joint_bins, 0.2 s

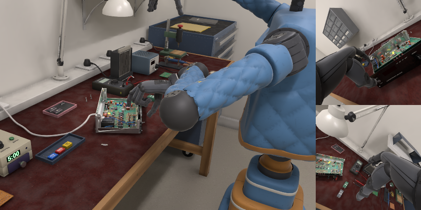R joints 118 10 -74 91 -105 103 -102, 498 20 375, 0 0 -100, 100 0 0, 96, tips 17 -13 122, 29 106 124, 6 107 125, -18 107 121. L joints 65 55 -84 141 5 -111 101, 456 275 91, 35 19 -91, -80 -44 -40, 39, tips 17 -8 124, 27 -84 125, 6 -44 75, -13 -40 66. Torso joints 345. Camera 31 1116 546, 36 -83 -42, -90 -42 7

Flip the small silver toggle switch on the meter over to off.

128 128 128 128 128 128 128 255 128 128 128 128 128 128 128 128 128 128 128 128 125 129 125 121 121 136 129 104 128 128 128 128 128 128 128 128 128 128 128 128 128
